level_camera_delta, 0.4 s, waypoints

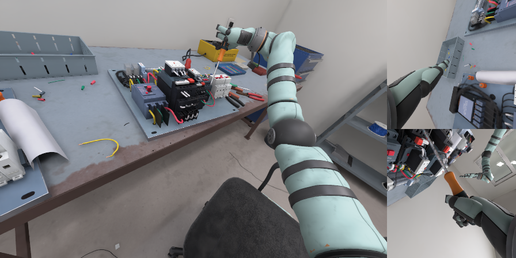R 90 53 555, -66 -1 75, -75 -3 -66, 0, tips 43 68 69, 17 34 55, 6 35 59. L -368 83 193, -22 96 -16, 28 -9 -96, 24, tips 47 -87 63, 22 -121 81, 4 -127 89. Base. Head -28 15. Camera 315, 16 65 74, 97 -24 0

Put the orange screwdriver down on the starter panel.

R500500500500500500500t494504490i498505494m499505495 L500500500500500500501t501500500i500500500m500497496 B500500500 E500501
